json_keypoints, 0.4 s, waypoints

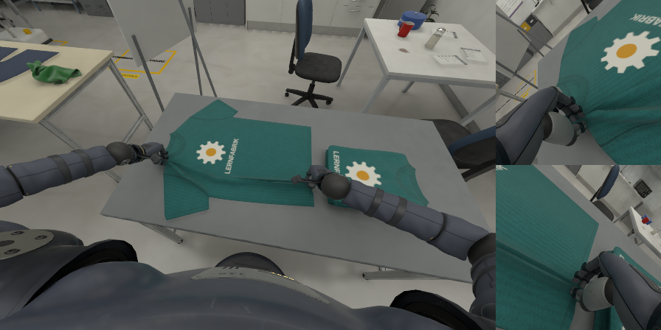R 472 -183 840, 0 0 -100, 100 -2 0, 1, tips 16 41 123, 22 58 125, 4 57 125, -12 53 122, -27 54 109. L 487 432 840, -1 1 -100, -100 3 1, 1, tips 17 -42 122, 22 -58 125, 4 -59 125, -13 -54 122, -28 -56 109. Base. Head 8 57. Camera 119 10 1480, 53 8 -84, 15 -99 0
{"right": {"points": [472.4, -182.3, 960.2, 461.7, -182.4, 840.2, 483.2, -182.8, 840.2], "thumb": [16.4, 41.0, 122.6], "index": [21.7, 57.9, 125.4], "middle": [4.4, 57.1, 124.7], "ring": [-12.4, 52.8, 121.9], "little": [-27.4, 54.1, 109.1]}, "left": {"points": [487.5, 431.2, 959.5, 476.1, 432.4, 839.6, 497.3, 431.7, 839.4], "thumb": [16.7, -42.3, 122.4], "index": [22.2, -58.3, 124.8], "middle": [3.6, -58.8, 125.1], "ring": [-12.7, -53.8, 121.8], "little": [-28.0, -55.5, 109.5]}, "base": [0.0, 0.0, 0.000], "head": [0.148, 1.001]}

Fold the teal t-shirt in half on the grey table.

{"right": {"points": [477.4, -182.5, 1000.0, 467.7, -182.0, 880.0, 487.7, -182.3, 880.0], "thumb": [19.3, 67.2, 109.4], "index": [20.0, 40.3, 118.2], "middle": [4.1, 48.1, 121.0], "ring": [-12.4, 51.7, 122.0], "little": [-27.4, 53.1, 109.1]}, "left": {"points": [490.8, 433.0, 1000.2, 481.0, 433.1, 880.2, 501.0, 432.7, 880.3], "thumb": [18.7, -68.2, 109.6], "index": [19.6, -41.2, 118.1], "middle": [4.8, -48.8, 121.1], "ring": [-12.7, -53.5, 121.8], "little": [-28.0, -54.3, 109.4]}, "base": [0.3, 0.0, 0.000], "head": [0.133, 1.002]}
